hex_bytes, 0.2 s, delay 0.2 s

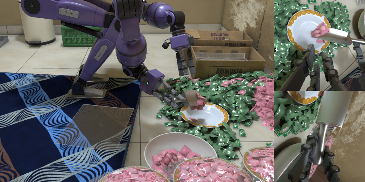R 164 571 1000, 76 38 -53, 45 -89 1, 19. L 227 525 1193, 19 87 -45, -34 -37 -86, 13. Camera 745, 0 47 88, 100 0 0

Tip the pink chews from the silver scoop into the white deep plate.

7E97F58097358547D7FFF89A8B18F67D081E81BE6E
